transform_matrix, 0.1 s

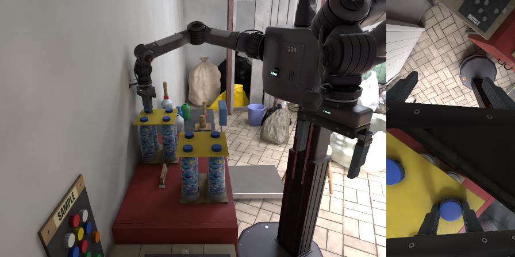R 538 -483 1137, 0 0 -100, 17 -99 0, 36. L 456 427 1309, 0 0 -100, 0 -100 0, 110. Base. Camera 903 698 1602, -42 -80 -43, -88 48 -4
right matrix: 0.986 0.169 -0.003 0.538 0.169 -0.986 -0.003 -0.483 -0.003 0.002 -1.000 1.137; gripper: 0.036
left matrix: 1.000 0.000 -0.002 0.456 0.000 -1.000 -0.001 0.427 -0.002 0.001 -1.000 1.309; gripper: 0.110
base: 0.000 0.000 0.000

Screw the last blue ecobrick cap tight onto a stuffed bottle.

right matrix: 0.986 0.166 -0.003 0.538 0.166 -0.986 -0.003 -0.483 -0.004 0.003 -1.000 1.133; gripper: 0.022
left matrix: 1.000 0.000 -0.001 0.455 0.000 -1.000 -0.001 0.427 -0.001 0.001 -1.000 1.309
